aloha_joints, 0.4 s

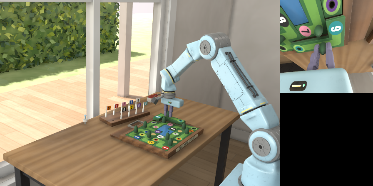R joints 16 40 -6 92 -10 56 52, 586 -185 839, 0 0 -100, 100 0 0, 16. Torso joints 423. Base. Camera -131 1047 1407, 56 -77 -31, -80 -60 5
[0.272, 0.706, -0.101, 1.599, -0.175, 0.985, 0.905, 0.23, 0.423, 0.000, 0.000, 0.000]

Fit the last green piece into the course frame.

[0.271, 0.715, -0.101, 1.605, -0.168, 0.966, 0.911, 0.00, 0.423, 0.000, 0.000, 0.000]
